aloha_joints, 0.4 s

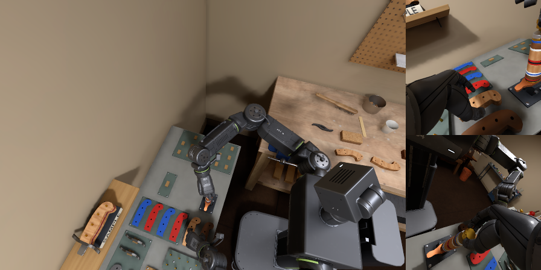R joints 100 32 -94 91 132 -75 -65, 459 -38 184, -2 -1 -100, -50 87 1, 21, tips 14 21 104, 20 54 105, 5 54 105, -8 34 54, -18 33 49. L joints 107 58 -124 128 42 -37 96, 475 123 83, 0 -40 -92, -99 12 -5, 24, tips 13 -14 104, 13 -64 106, 6 -36 62, -8 -34 55, -18 -33 50. Torso joints 740. Base. Camera 409 237 1122, 14 -50 -86, -97 -25 -1
[1.862, 1.010, -2.167, 2.234, 0.730, -0.648, 1.681, 0.29, 0.013, -0.014, 0.104, 0.013, -0.064, 0.106, 0.006, -0.036, 0.062, -0.008, -0.034, 0.055, -0.018, -0.033, 0.050, 1.740, 0.558, -1.638, 1.586, 2.305, -1.307, -1.132, 0.26, 0.014, 0.021, 0.104, 0.020, 0.054, 0.105, 0.005, 0.054, 0.105, -0.008, 0.034, 0.054, -0.018, 0.033, 0.049, 0.740, 0.000, 0.000, 0.000]

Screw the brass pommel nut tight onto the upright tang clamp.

[1.862, 1.009, -2.167, 2.232, 0.731, -0.647, 1.681, 0.29, 0.013, -0.014, 0.104, 0.013, -0.065, 0.106, 0.006, -0.036, 0.062, -0.008, -0.034, 0.055, -0.018, -0.033, 0.050, 1.927, 0.709, -1.835, 1.907, 2.014, -0.853, -0.301, 0.07, 0.014, 0.035, 0.100, 0.019, 0.048, 0.103, 0.005, 0.047, 0.102, -0.008, 0.034, 0.051, -0.017, 0.033, 0.047, 0.740, 0.000, 0.000, 0.000]
